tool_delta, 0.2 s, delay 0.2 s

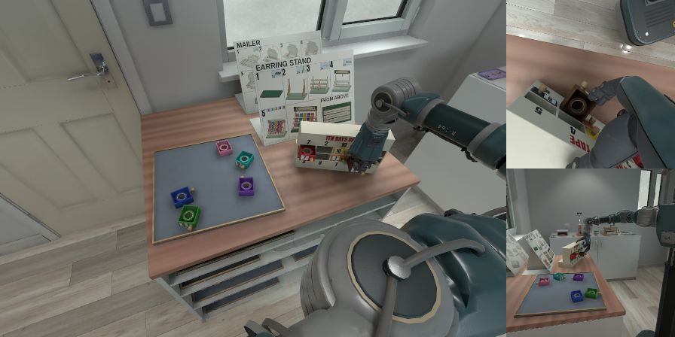R 329 467 506, 8 69 72, -8 72 -69, 90, tips 15 -6 124, 23 99 126, 6 99 125, -10 40 66, -22 39 60. Base. Head -50 48. Camera 1421, 0 74 67, 100 0 0

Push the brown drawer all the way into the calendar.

R501521505508501500499t500500500i500500500m500500500r500500500l500500500 B500500500
